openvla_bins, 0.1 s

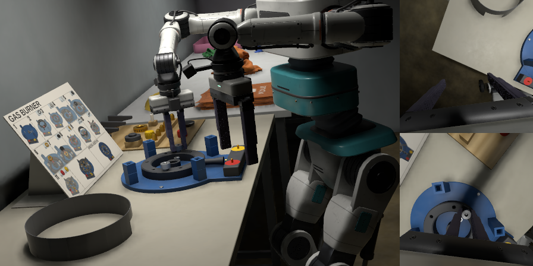R -66 40 1825, 13 95 28, 95 -20 24, 26. L 84 39 1311, 14 95 28, -36 -21 91, 128. Base. Camera 587, -14 -95 -28

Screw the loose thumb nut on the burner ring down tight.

128 128 128 128 128 128 81 128 128 128 128 128 128 255 128 128 128
